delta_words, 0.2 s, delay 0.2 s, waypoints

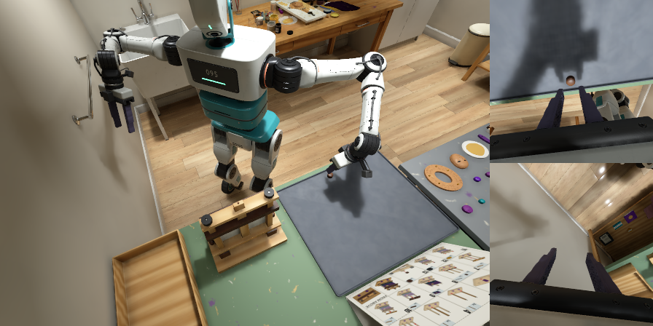R -550 640 678, -16 94 -31, 88 0 -47, 66. L 312 837 555, -13 95 29, -91 0 -40, 34. Base. Camera 906, -7 81 59, 100 8 0

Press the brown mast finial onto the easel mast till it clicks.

R right 0 tipaway 0 L down 7 tipaway 0 B500500500
